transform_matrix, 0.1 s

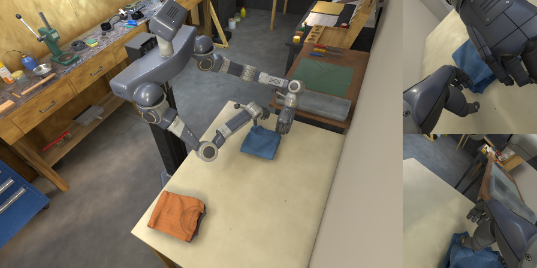R 403 219 841, 0 8 -100, 0 100 8, 42, tips 15 18 124, 21 75 125, 4 75 125, -13 75 122, -28 78 109. L 534 221 841, 0 5 -100, 0 100 5, 42, tips 15 -18 124, 21 -76 125, 4 -75 125, -12 -76 122, -27 -77 109. Base. Camera 715 -729 1859, -41 53 -75, 85 51 -10
right matrix: -1.000 -0.001 -0.004 0.403 -0.001 0.997 0.082 0.219 0.003 0.082 -0.997 0.841; gripper: 0.042; thumb: 0.015 0.018 0.124; index: 0.021 0.075 0.125; middle: 0.004 0.075 0.125; ring: -0.013 0.075 0.122; little: -0.028 0.078 0.109
left matrix: -1.000 -0.001 0.000 0.534 -0.001 0.999 0.046 0.221 0.000 0.046 -0.999 0.841; gripper: 0.042; thumb: 0.015 -0.018 0.124; index: 0.021 -0.076 0.125; middle: 0.004 -0.075 0.125; ring: -0.012 -0.076 0.122; little: -0.027 -0.077 0.109
base: 0.000 0.000 0.000

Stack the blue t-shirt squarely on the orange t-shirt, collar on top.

right matrix: -1.000 -0.002 0.001 0.403 -0.002 0.998 0.064 0.213 -0.001 0.064 -0.998 0.856; gripper: 0.046; thumb: 0.015 0.016 0.124; index: 0.021 0.077 0.125; middle: 0.004 0.077 0.125; ring: -0.013 0.078 0.122; little: -0.028 0.080 0.109
left matrix: -1.000 -0.001 0.008 0.534 -0.001 1.000 0.020 0.216 -0.008 0.020 -1.000 0.855; gripper: 0.046; thumb: 0.015 -0.016 0.124; index: 0.021 -0.078 0.125; middle: 0.004 -0.077 0.125; ring: -0.012 -0.078 0.122; little: -0.027 -0.080 0.109
